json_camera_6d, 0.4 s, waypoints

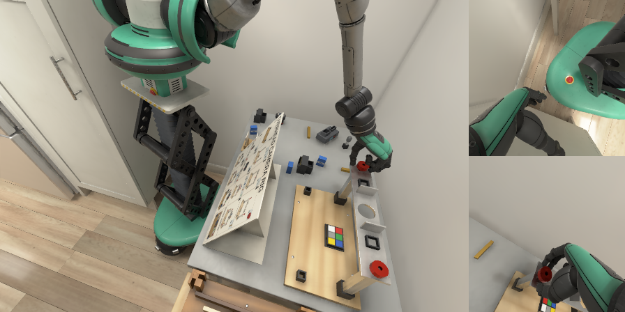R 387 25 640, -2 70 71, 93 28 -24, 35, tips 15 22 125, 24 72 126, 6 72 125, -10 40 66, -22 39 60. L -410 -28 1363, -48 85 22, -63 -16 -76, 96, tips 15 12 123, 21 -106 124, 4 -106 125, -13 -107 122, -28 -104 102. Base. Camera 1484, 3 -70 -72
{"right": {"position": [0.387, 0.025, 0.640], "rotation": [0.368, -0.658, 0.657, 0.930, 0.278, -0.242], "gripper": 0.035, "thumb": [0.015, 0.022, 0.125], "index": [0.024, 0.072, 0.126], "middle": [0.006, 0.072, 0.125], "ring": [-0.010, 0.040, 0.066], "little": [-0.022, 0.039, 0.060]}, "left": {"position": [-0.410, -0.028, 1.363], "rotation": [0.609, 0.501, -0.616, -0.634, -0.160, -0.757], "gripper": 0.096, "thumb": [0.015, 0.012, 0.123], "index": [0.021, -0.106, 0.124], "middle": [0.004, -0.106, 0.125], "ring": [-0.013, -0.107, 0.122], "little": [-0.028, -0.104, 0.102]}, "base": [0.000, 0.000, 0.000]}

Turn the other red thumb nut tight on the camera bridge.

{"right": {"position": [0.386, 0.028, 0.639], "rotation": [-0.466, -0.639, 0.612, 0.885, -0.321, 0.338], "gripper": 0.035, "thumb": [0.015, 0.022, 0.124], "index": [0.024, 0.072, 0.126], "middle": [0.006, 0.072, 0.125], "ring": [-0.010, 0.040, 0.066], "little": [-0.021, 0.039, 0.060]}, "left": {"position": [-0.410, -0.028, 1.363], "rotation": [0.608, 0.501, -0.615, -0.634, -0.159, -0.757], "gripper": 0.096, "thumb": [0.015, 0.012, 0.123], "index": [0.021, -0.106, 0.124], "middle": [0.004, -0.106, 0.125], "ring": [-0.013, -0.107, 0.122], "little": [-0.028, -0.104, 0.102]}, "base": [0.000, 0.000, 0.000]}
